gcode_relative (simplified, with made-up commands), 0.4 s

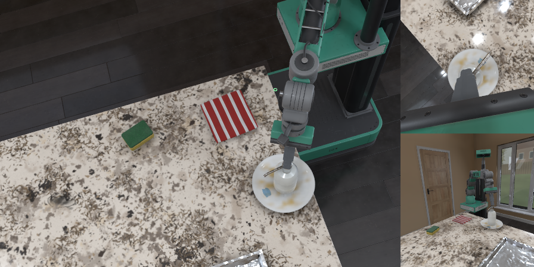R 381 569 201, 17 30 -94, 87 -49 0, 0. Camera 637 1108 1685, -2 -43 -90, -96 26 -10

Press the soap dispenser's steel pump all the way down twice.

G91 G1 X-0.4 Y-0.5 Z-12.9 A0.0 B0.0 C0.0 S0.6
